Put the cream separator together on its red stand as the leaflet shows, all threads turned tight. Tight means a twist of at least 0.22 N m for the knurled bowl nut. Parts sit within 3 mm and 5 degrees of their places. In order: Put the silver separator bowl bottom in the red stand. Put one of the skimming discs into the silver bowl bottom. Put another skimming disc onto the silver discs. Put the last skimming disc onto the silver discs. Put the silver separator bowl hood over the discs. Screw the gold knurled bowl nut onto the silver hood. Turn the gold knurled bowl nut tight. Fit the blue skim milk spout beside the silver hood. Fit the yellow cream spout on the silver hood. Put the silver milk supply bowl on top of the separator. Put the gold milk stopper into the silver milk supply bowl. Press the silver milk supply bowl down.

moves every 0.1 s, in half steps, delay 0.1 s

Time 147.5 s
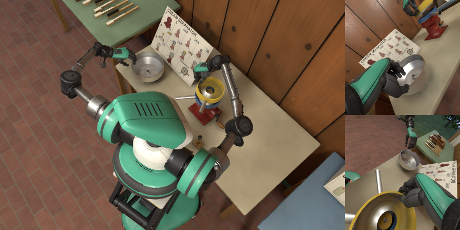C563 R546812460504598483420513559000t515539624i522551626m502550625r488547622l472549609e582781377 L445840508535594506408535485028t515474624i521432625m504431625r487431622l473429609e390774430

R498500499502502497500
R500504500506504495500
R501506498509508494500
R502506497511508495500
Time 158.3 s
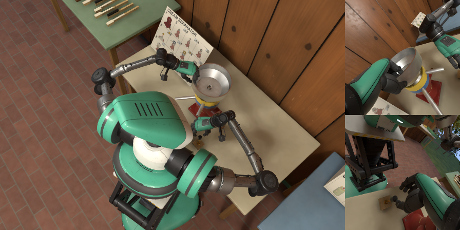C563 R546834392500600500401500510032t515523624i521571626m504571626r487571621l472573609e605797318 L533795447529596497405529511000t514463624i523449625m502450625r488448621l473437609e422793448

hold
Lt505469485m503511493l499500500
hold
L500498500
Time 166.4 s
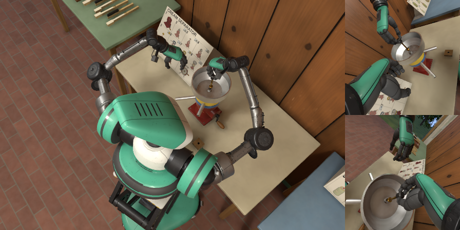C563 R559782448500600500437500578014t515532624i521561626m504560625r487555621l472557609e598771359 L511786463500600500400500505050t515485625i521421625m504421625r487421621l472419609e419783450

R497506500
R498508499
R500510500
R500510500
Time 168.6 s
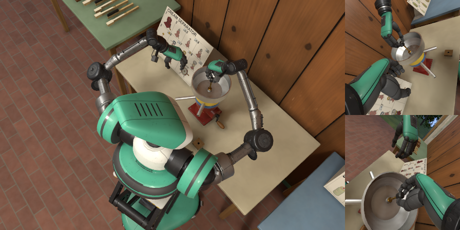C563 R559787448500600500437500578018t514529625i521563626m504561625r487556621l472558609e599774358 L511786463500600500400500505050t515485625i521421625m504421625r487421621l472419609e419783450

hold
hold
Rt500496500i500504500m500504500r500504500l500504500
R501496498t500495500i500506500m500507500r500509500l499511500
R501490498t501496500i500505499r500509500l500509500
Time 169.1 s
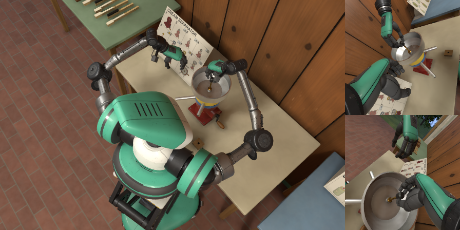C563 R559787448500600500437500578023t514527625i522566626m504565625r487560621l472562609e599774358 L511786463500600500400500505050t515485625i521421625m504421625r487421621l472419609e419783450

R500480500r500508500l501507500
R501466498
R506448495500504500500
R523440484501508498500t500497500i499503500m500504500r500504500l500504500
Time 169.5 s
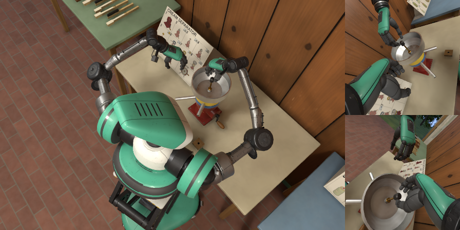C563 R559782448500600500437500578030t515524625i522570625m504569625r487570621l473571609e598772359 L511786463500600500400500505050t515485625i521421625m504421625r487421621l472419609e419783450

R553446466501512498500t500491500i499509500m500509500r500509500l500510500
R576456451500516500500t500491500i500509500m500509500r500509500
R588470445500518500500l500506500e529490437
R589478443500516500500
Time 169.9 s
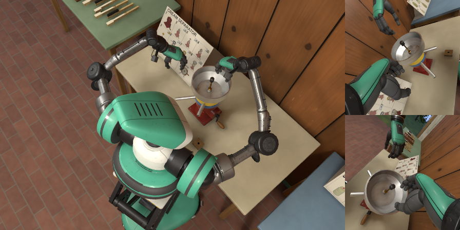C563 R571771440500600501445500584047t515516625i521578625m504578625r487579621l472581609e602768354 L511786463500600500400500505050t515485625i521421625m504421625r487421621l472419609e419783450

R590484441500516500500
R589488443498516499500
R588490445498516499500
R578492448500516500500
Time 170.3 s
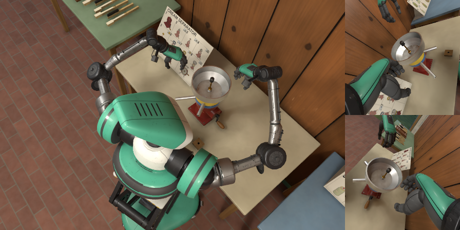C563 R591768428501600501456500590049t515515625i521579625m504579625r487580621l472582609e607768340 L511786463500600500400500505050t515485625i521421625m504421625r487421621l472419609e419783450

R563494459500512500500
R541494473498508499500e504490473
R518496488e501492488
hold
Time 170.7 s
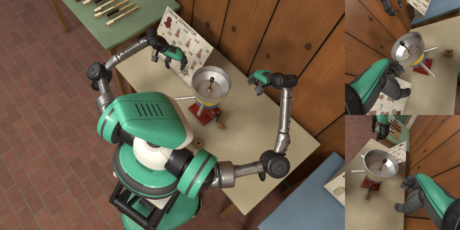C563 R603766420500600501464499593049t515515625i521579625m504579625r487580621l472582609e609767331 L511786463500600500400500505050t515485625i521421625m504421625r487421621l472419609e419783450

hold
hold
R480510501505502503500t500507500i500495500m500495500r500495500l500495500
R457520502511504505500i500489500m500489500r500489500l500489500
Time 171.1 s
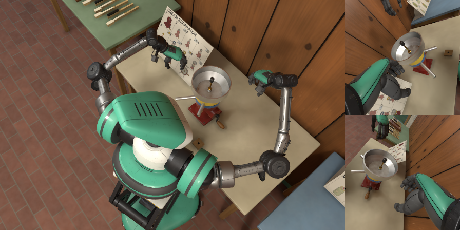C563 R603767420500600501464499593049t515515625i521579625m504579625r487579621l472582609e609767331 L511787463500600500400500505050t515485625i521421625m504421625r487421621l472419609e419783449

R433530502517508504500t500507500i500489500m500489500r500489500l500489500
R414538501520510507500t500505500i500495500m500494500r500495500l500495500
R406544502521510508500t500504500i500498500m500498500r500498500l500498500
R404546504523512506500t500503499i500498499m500499499
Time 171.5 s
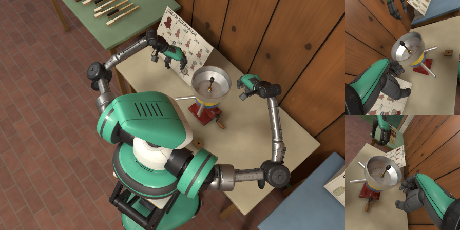C563 R587774421496599514470486594030t515523625i521568625m504568626r487569621l472571609e610773323 L511786463500600500400500505050t515485625i521421625m504421625r487421621l472419609e419783449

R404546504523512506500t500508498i500494499m500497499e498514457
R409544504523510506500t500501500i500499500m501500500
R426534501520508507500i500501501m500501501
R446524501514504505500i500503501
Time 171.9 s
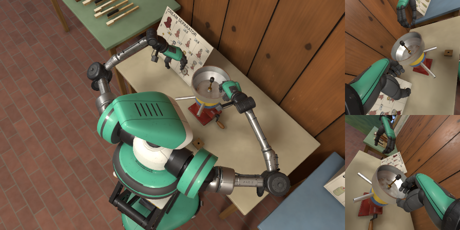C563 R567784423494595530478469593023t515528624i521565625m504567625r487568621l472570609e610777315 L511786463500600500400500505050t515485625i521421625m504421625r487421621l472419609e419783450

R470514501508502503500
hold
hold
hold
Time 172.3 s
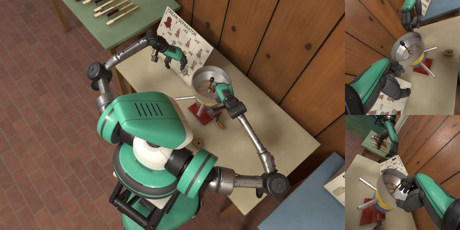C563 R562786423493593535480464591026t515526624i521567626m504568626r487568621l472570609e609778314 L511786463500600500400500505050t515485625i521421625m504421625r487421621l472419609e419783450

hold
R500514500
R499530502
R497540500
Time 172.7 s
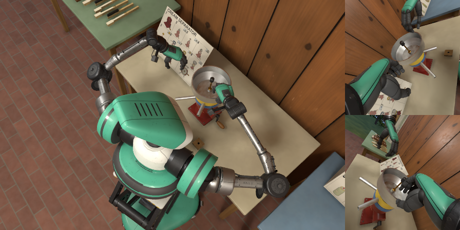C563 R562788423493593535480464591026t515526624i521567626m504568626r487568621l472570609e609779313 L511786463500600500400500505050t515485625i521421625m504421625r487421621l472419609e419783450

R497540500
R500540500
R500534500
R500520500
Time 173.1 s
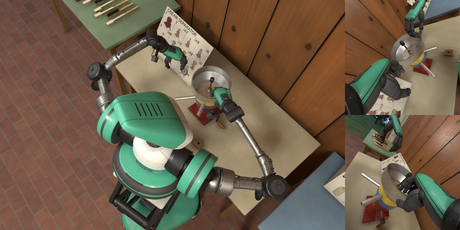C563 R562797423493594535480465591026t515526624i521567626m504568626r487568621l472570609e609781311 L511786463500600500400500505050t515485625i521421625m504421625r487421621l472419609e419783450

hold
hold
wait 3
R501500496
R501500491
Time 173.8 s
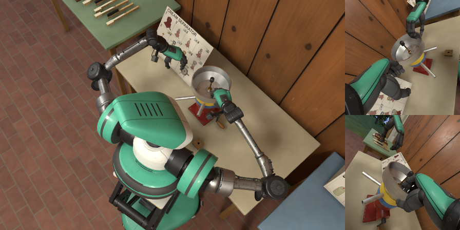C563 R562799423493593535480465591026t515526624i521567626m504568626r487568621l472570609e609782311 L511786463500600500400500505050t515485625i521421625m504421625r487421621l472419609e419783450

R501500488
R501498491
R501498496
hold
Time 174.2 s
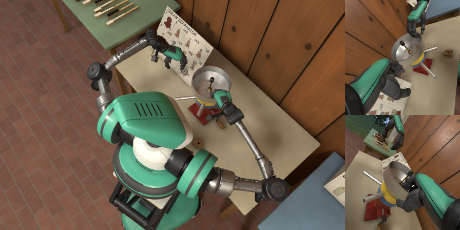C563 R562799421493593535480464591026t515526624i521567626m504568626r487568621l472570609e608781308 L511786463500600500400500505050t515485625i521421625m504421625r487421621l472419609e419783450

R501500498
Rl500499500
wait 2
R500500497l500498500
R501500496
R501498496
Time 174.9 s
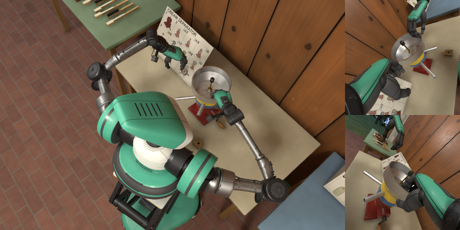C563 R562799421493593535480465591026t515526624i521567626m504568626r487568621l472570609e608781308 L511786463500600500400500505050t515485625i521421625m504421625r487421621l472419609e419783450

hold
R500500497
hold
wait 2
R499496509
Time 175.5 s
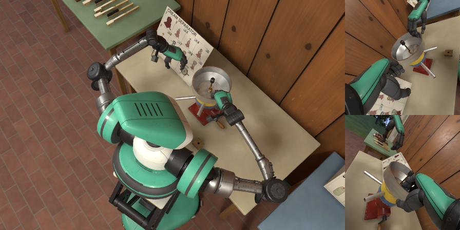C563 R562799420493593535480464591026t515526624i521567626m504568626r487568621l473570609e608781307 L511786463500600500400500505050t515485625i521421625m504421625r487421621l472419609e419783450

R496488519
R498468516
R500450507l500501500
R500442500
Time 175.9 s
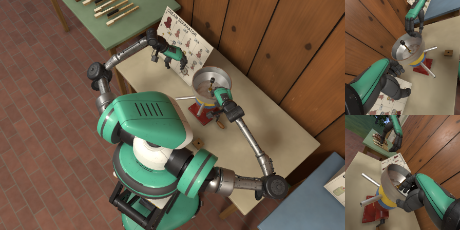C563 R562794423493594535480465591026t515526624i521567626m504568626r487568621l472569609e609782311 L511787463500600500400500505050t515485625i521421625m504421625r487421621l472419609e419783450

R504442498t500498500i500502500m500502500r500502500l500503500
R520456499496498499500t500492500i500508500m500508500r500508500l500508500
R543470498490496498500t500488500i500511500m500511500r500511500l500510500
R568468497483492496500l500509500e503478507
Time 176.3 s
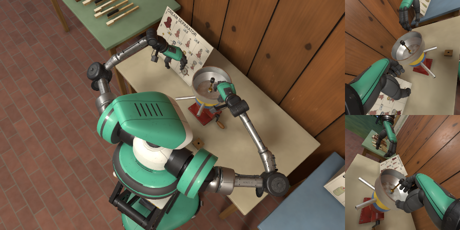C563 R565784423493594532479467592036t515521625i521573626m504573626r487573622l473575609e609779315 L511786463500600500400500505050t515485625i521421625m504421625r487421621l472419609e419783450

R586460497479490495500t500495500
R592456494477488494500
R592456494477488494500
R594456495477490494500
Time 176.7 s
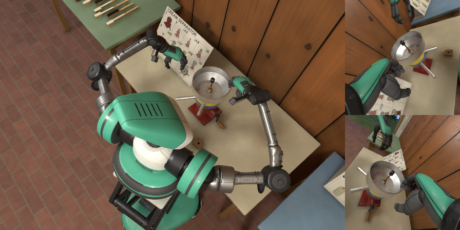C563 R583776422495598517471482594049t515514625i521579626m504579626r487579621l473582609e610774318 L511786463500600500400500505050t515485625i521421625m504421625r487421621l472419609e419783450

R591460496479490492500
R574466496481492492500
R553476498486494492500
R527486500
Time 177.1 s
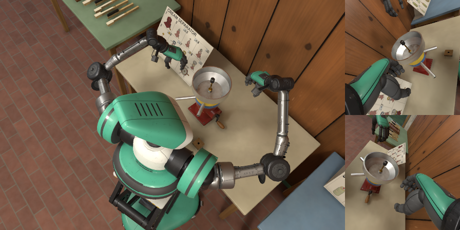C563 R601768420499600503464497593049t515514625i521579626m504579626r487579621l473582609e609769329 L511786463500600500400500505050t515485625i521421625m504421625r487421621l472419609e419783450

R510494500
hold
hold
hold
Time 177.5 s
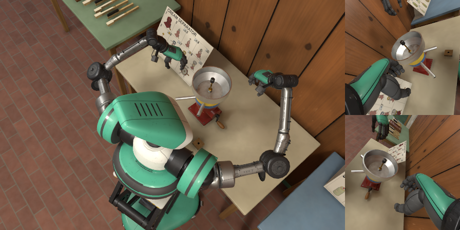C563 R604766420500600501463499593049t515514625i521579626m504579626r487579621l473582609e609767331 L511786463500600500400500505050t515485625i521421625m504421625r487421621l472419609e419783450

hold
hold
hold
hold
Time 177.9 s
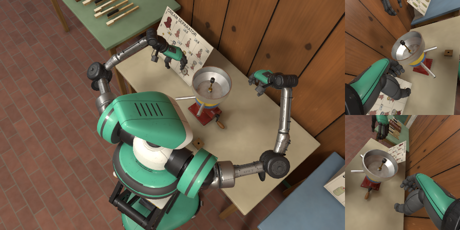C563 R604766420501600501464499593049t515514625i521579626m504579626r487579621l473582609e609767331 L511786463500600500400500505050t515485625i521421625m504421625r487421621l472419609e419783450

hold
hold
hold
hold
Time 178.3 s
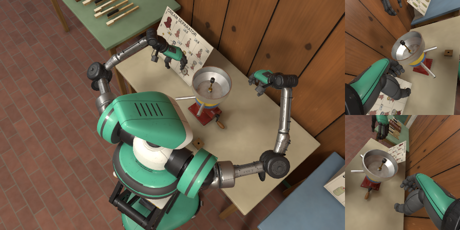C563 R604766420501600501464499593049t515514625i521579626m504579626r487579621l473582609e609767331 L511786463500600500400500505050t515485625i521421625m504421625r487421621l472419609e419783450

done
